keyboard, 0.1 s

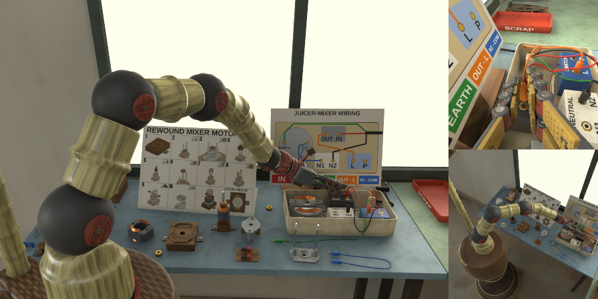R 376 687 1106, 88 46 10, 12 -3 -99, 10. Base. Camera 792, -1 44 90, 100 2 0

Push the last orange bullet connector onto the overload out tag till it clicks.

> a1 f2 x9
